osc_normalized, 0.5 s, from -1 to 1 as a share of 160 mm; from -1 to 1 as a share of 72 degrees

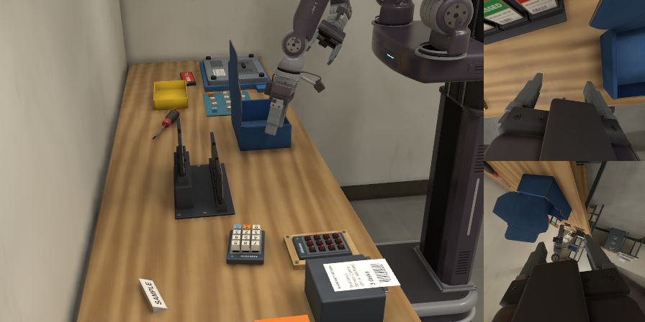R 292 -203 1014, 49 75 -44, -82 22 -53, 75. L 507 213 936, 24 7 -97, -35 -92 -15, 83. Base. Camera 715 1567 1496, -8 -90 -44, -100 10 -2

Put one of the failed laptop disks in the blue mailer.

[0.195, -0.081, 0.013, -0.216, -0.230, 0.212, -0.36, 0.332, 0.096, 0.001, -0.072, -0.220, -0.027, -0.70, 0.000, 0.000, 0.000]
